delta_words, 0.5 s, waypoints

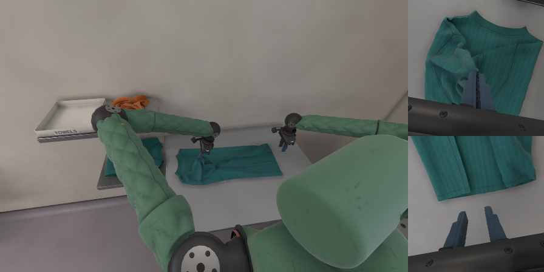R 499 829 814, 0 100 0, -11 0 99, 30. L -10 844 752, -31 95 -4, -11 0 99, 3. Base. Camera 966, 1 67 74, 100 -2 0

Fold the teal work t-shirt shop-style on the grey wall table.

R right 0 L left 5 down 42 away 37 tipaway 0 close 1
